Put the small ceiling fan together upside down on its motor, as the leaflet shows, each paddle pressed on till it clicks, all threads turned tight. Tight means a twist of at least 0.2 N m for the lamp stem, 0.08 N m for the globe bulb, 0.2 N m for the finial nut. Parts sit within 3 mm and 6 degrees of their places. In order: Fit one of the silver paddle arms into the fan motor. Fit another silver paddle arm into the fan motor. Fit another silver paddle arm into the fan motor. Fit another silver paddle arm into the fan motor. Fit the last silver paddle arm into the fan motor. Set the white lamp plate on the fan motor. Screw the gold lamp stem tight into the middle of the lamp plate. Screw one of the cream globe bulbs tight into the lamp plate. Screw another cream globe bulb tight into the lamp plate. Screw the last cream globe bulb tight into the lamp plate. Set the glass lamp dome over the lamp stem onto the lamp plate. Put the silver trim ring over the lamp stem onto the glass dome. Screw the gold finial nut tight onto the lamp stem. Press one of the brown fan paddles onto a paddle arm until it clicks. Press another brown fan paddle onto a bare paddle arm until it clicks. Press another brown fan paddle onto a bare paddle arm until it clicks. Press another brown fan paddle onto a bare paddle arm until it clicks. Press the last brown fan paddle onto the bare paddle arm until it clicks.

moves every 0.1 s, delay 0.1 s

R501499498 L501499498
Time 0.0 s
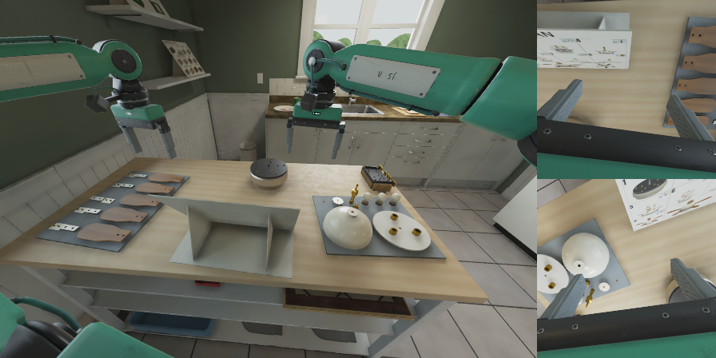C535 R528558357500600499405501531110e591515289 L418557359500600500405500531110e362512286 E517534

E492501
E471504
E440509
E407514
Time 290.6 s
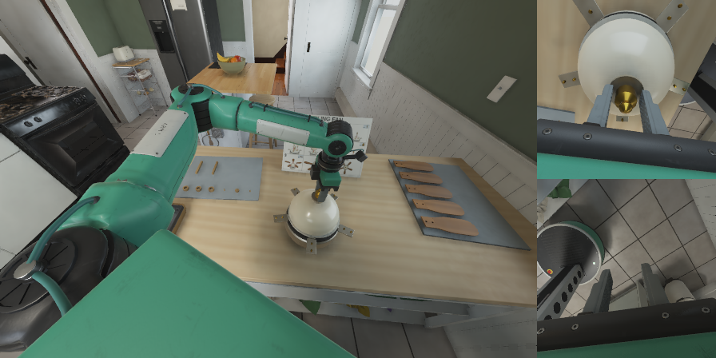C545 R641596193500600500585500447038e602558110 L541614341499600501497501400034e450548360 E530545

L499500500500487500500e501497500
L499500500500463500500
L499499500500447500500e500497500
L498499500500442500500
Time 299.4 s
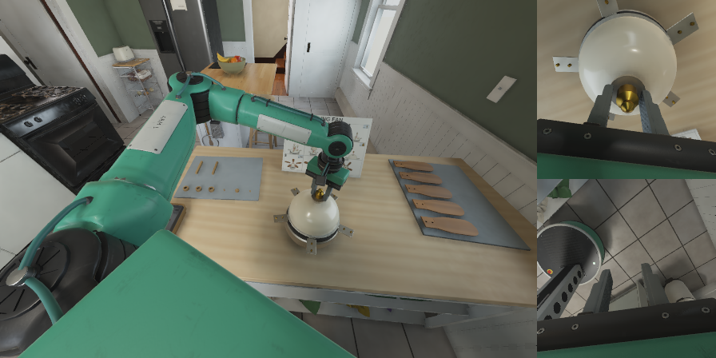C545 R641596193500600500585500447038e602558109 L540615341499600501417499555034e452541359 E530545

L499500499500441499500
L498499500500442500500e501494499
L498499500500442500500
L499499500500441500500e501494499
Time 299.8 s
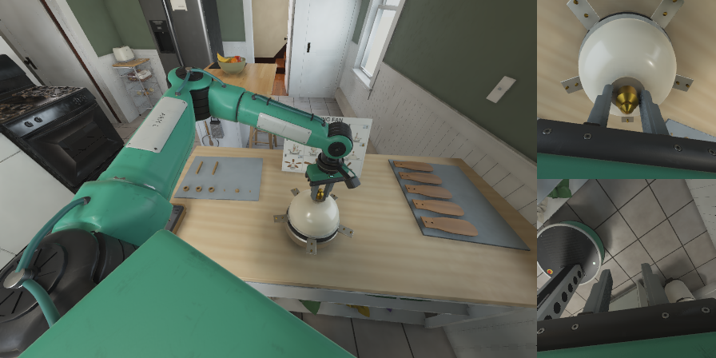C545 R641596193500600500585500447038e602558109 L540615341499600501405500470034e452538359 E530545

L499500499500445500500
L499499499500467500500
L498499500500488500466
L498499500
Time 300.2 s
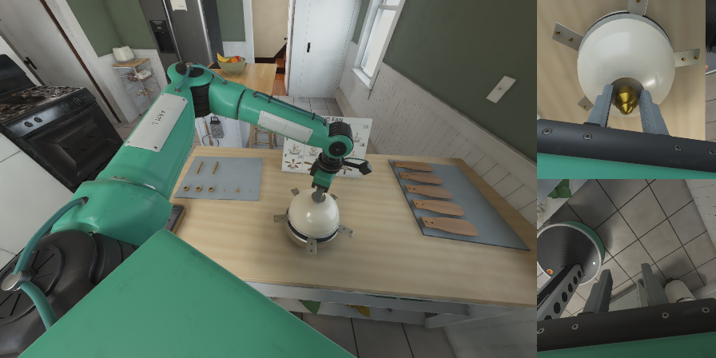C545 R641596193500600500585500447038e602558109 L541615341499600501451500413034e453537358 E530545

hold
hold
L499499500500504499500
L499499500500525499500e500501500
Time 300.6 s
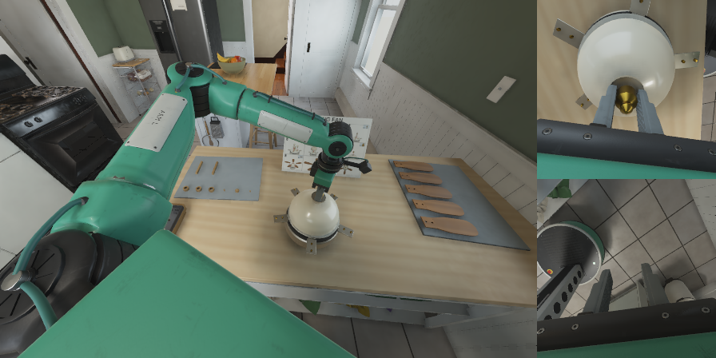C545 R641596193500600500585500447038e602558109 L541615341499600501451500413026e453537358 E530545

L499499500500547499500
L499499500500556500500e500505501
L499499500500559499500
L499499500500558499500e500506501
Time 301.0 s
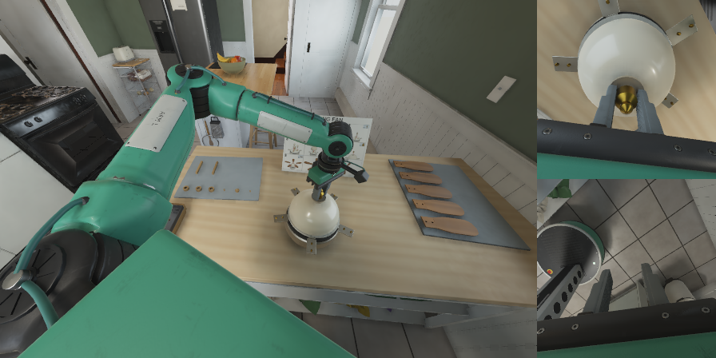C545 R641596193500600500585500447038e602558110 L541615341499600501411499455026e452538359 E530545

L499499500500559500500
L499499500500559499500
L500499500500559499500e499505501
L500499500500559500500
